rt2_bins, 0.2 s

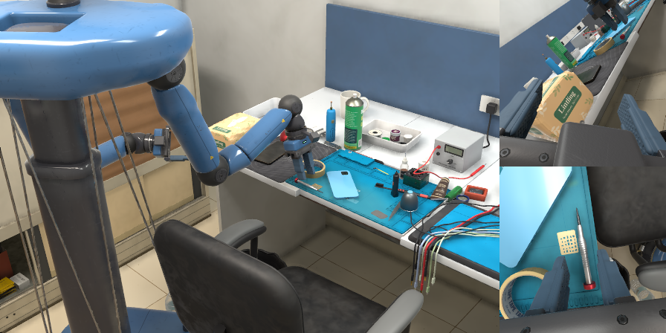R 356 -551 802, -15 -23 -96, -84 54 0, 35. L 468 -134 830, 7 -100 2, -64 -6 -77, 94. Base. Camera -1325 -737 1774, 85 19 -49, 19 -98 -4

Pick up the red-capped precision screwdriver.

0 127 127 119 127 129 127 208 128 128 128 128 128 128 1 128 128 128
